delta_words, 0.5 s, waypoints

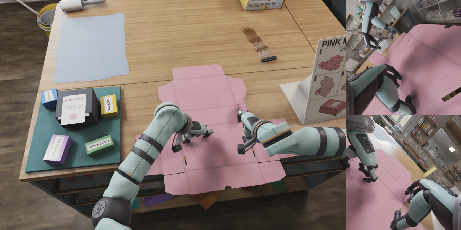R 230 676 373, -2 99 12, -14 -12 98, 30, tips 13 10 91, 13 69 92, 5 37 63. L 92 745 371, 0 100 1, -95 0 -30, 30, tips 13 -10 91, 13 -69 91, 5 -37 63. Base. Camera 1606, 1 84 54, 100 -1 0

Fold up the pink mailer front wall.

R right 17 down 6 near 94 tipaway 5 close 1t500500500i500500500m500501500 L down 10 near 1 tipaway 0 open 1t504501500i500499501m500500500 B500500500
